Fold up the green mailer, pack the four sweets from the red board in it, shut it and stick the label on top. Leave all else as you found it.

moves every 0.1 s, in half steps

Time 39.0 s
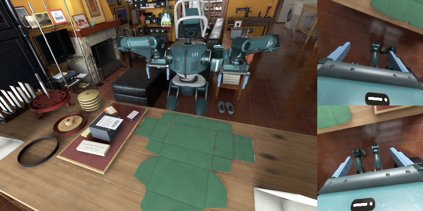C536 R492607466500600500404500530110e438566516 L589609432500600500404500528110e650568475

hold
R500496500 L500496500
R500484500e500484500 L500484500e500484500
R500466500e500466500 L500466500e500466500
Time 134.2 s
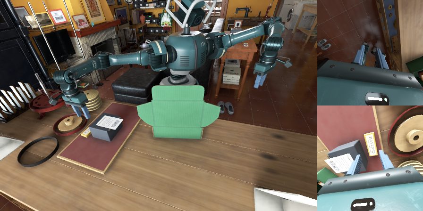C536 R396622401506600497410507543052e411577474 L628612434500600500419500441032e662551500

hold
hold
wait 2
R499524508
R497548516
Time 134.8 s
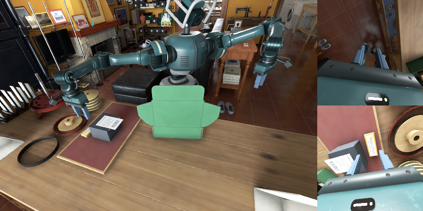C536 R397622400506600497410506543052e411577474 L628612434500600500419500441032e662551500

R498564514
R502566505e499504508
R503562499e500506500
R503554497e500508496
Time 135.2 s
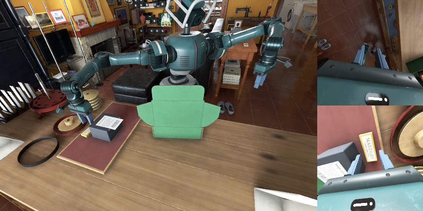C536 R397637402506600497410506543052e411577476 L628612434500600500419500441032e662551500

R503550499
R503546499
R503530499
hold
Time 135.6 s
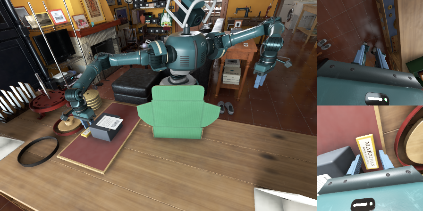C536 R397645402506600497410506543052e411578475 L628612434500600500419500441032e662551500

hold
R500498500500500500485
hold
hold
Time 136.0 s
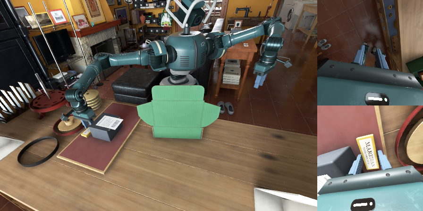C536 R397646402506600497410506543045e411578475 L628612434500600500419500441032e662551500

hold
R500496500
R500478500500500500495
R500454500
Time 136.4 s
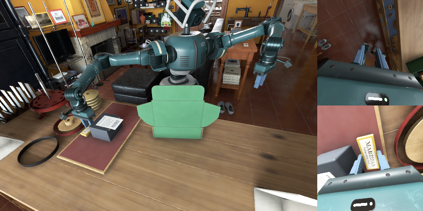C536 R397643402506600497410506543040e411578475 L627612434500600500419500441032e662551500

R500426500
R500408500
R500404500
R500416500
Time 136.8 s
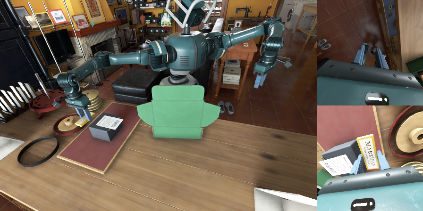C536 R397624402506600497410506543040e411577476 L628612434500600500419500441032e662551500

R500450500
hold
hold
R500500500
hold
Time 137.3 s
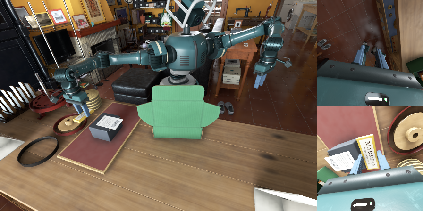C536 R397620402506600497410506543040e411576475 L627612434500600500419500441032e662551500

hold
hold
R550500511502516501500e497504521
R602500525502534501500e495506537
R631498535502542501500
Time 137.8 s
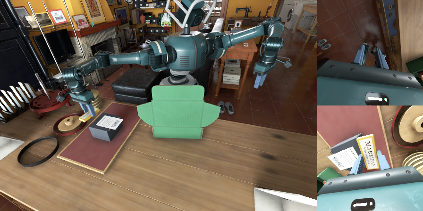C536 R407620404505600497415505553040e411577479 L627612434500600500419500441032e662551500

R634498537503544499500
R636500538504546500500
R639500537504546500500e500504496
R639500532503546499500
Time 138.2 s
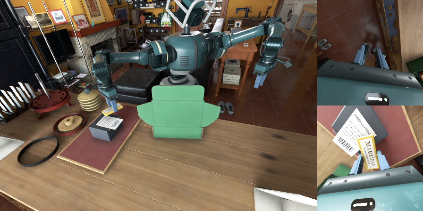C536 R435620411503600498436503577040e410576482 L628612434500600500419500441032e662551500

R641500527503546499500
R641500516503546499500
R642500505503544499500
R640500489503544499500
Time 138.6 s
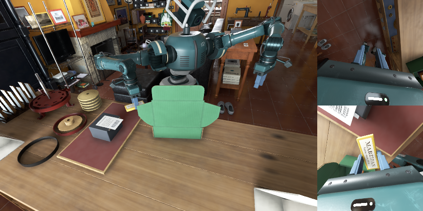C536 R464620414502600498464502593040e412577468 L628612434500600500419500441032e662551500

R639500478503544499500
R638500469502544501500
R633502465502544501500e585516365
R618520464502540501500
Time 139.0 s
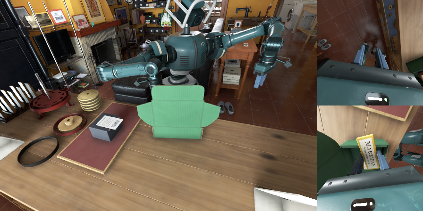C536 R489620409500600500491500600040e427582439 L627612434500600500419500441032e662551500

R593540471500532500500
R555558485500518500500
R520564494
R501554498
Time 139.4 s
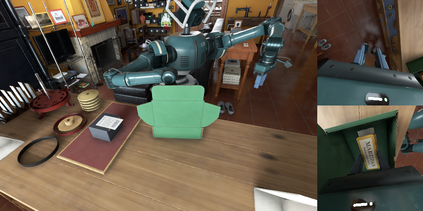C536 R506631404499600500509500600040e437586429 L628612434500600500419500441032e662551500

R497538501499500497514
R497520501
R498508499500500500500
R500500500
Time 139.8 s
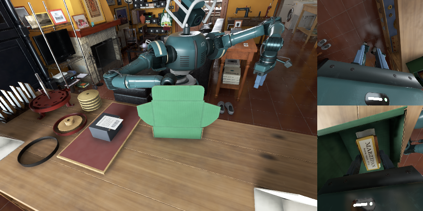C536 R505636404500600500510500600054e436587430 L628612434500600500419500441032e662551500

R500492500
R500460500
R504426502500494500484
R521410516500472500500
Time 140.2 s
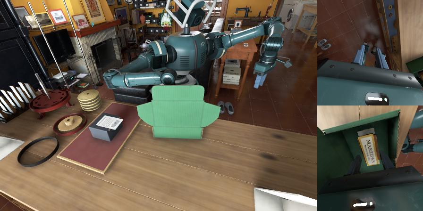C536 R506628404500600500508500600049e436585429 L627612434500600500419500441032e662551500

R541410531500448500500
R553428543499432502500
R555450544499430502500e548472466 Le500500500
R534476528500454500500e528478482
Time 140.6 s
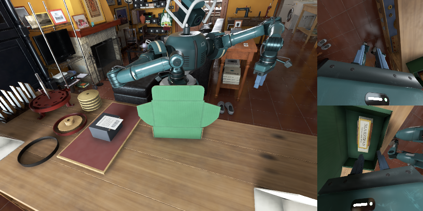C536 R516613412500600499465501594038e445580422 L628612434500600500419500441032e662551500

R513492510e509486495
Re500500500
hold
R500500500502500501500
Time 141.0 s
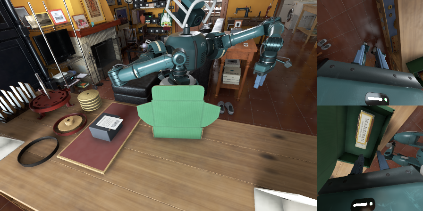C536 R517612413500600500458501591038e446579421 L628612434500600500419500441032e662551500

hold
hold
B500500499
B500501492
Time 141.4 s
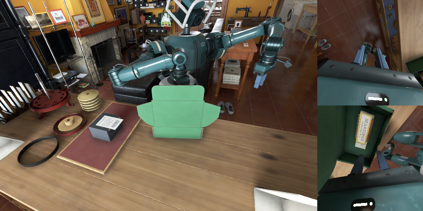C536 R517612413500600500458500591038e447579421 L627612434500600500419500441032e662551500

B501503480
B503504464
B504506450
B504507439
